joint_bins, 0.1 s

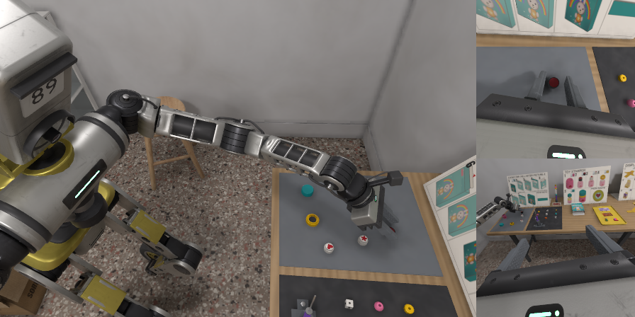R joints -10 59 90 144 -69 89 9, 260 -325 286, 89 34 -29, 39 -91 13, 110. L joints 68 20 -46 53 -146 60 23, 742 227 32, 73 1 -69, 1 -100 0, 36. Torso joints 242. Base. Camera 568 -222 691, -29 60 -74, 93 37 -6

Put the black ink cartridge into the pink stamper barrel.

128 128 128 128 128 128 128 255 127 128 128 128 128 127 128 84 128 128 128 128
